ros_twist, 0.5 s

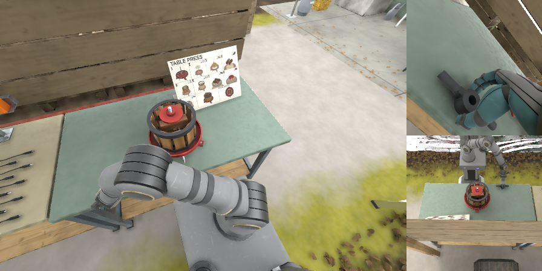R 346 378 23, 0 -1 -100, 100 0 0, 54, tips 12 6 104, 20 73 105, 5 73 105. Base. Camera 7 135 748, 54 -20 -82, -34 -94 0

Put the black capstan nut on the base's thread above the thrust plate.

twist: {linear: {x: 0.001, y: 0.001, z: -0.001}, angular: {x: 0.00, y: 0.00, z: 0.00}}
gripper: {position: 0.037}
thumb: {thumb_x: 0.000, thumb_y: 0.015, thumb_z: 0.000}
index: {index_x: 0.000, index_y: -0.020, index_z: 0.000}
middle: {middle_x: 0.000, middle_y: -0.018, middle_z: 0.000}
cmd_vel: {linear: {x: 0.000, y: 0.000}, angular: {z: 0.000}}
